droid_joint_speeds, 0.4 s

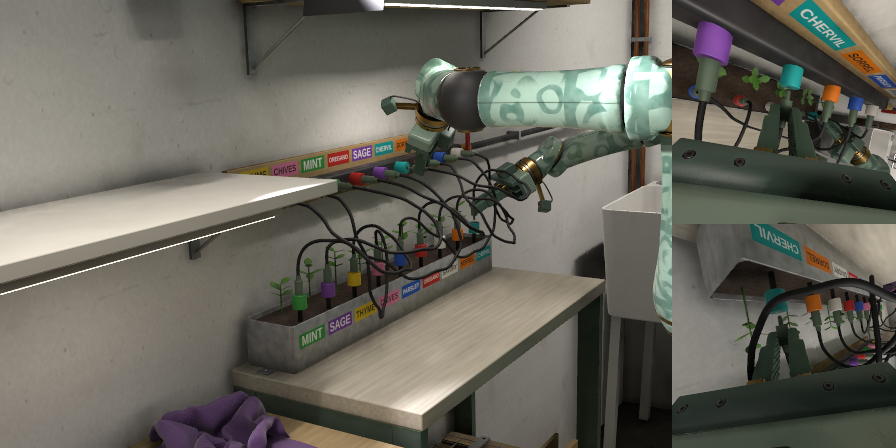R joints 68 54 -81 61 -42 47 -99, 626 -331 1013, 57 68 -46, -77 63 -1, 12. L joints 94 6 -87 66 -120 63 -126, 624 -82 1137, 45 -45 -77, 0 -86 51, 12. Torso joints 407. Base. Camera -202 1384 1362, 57 -80 -20, -82 -57 -4

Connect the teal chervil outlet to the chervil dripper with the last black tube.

[-0.05, -0.06, 0.03, -0.10, 0.02, 0.03, -0.08, 1.00, -0.01, -0.07, 0.02, -0.19, 0.07, -0.02, -0.14, 1.00, 0.000, 0.000, 0.000, 0.000]
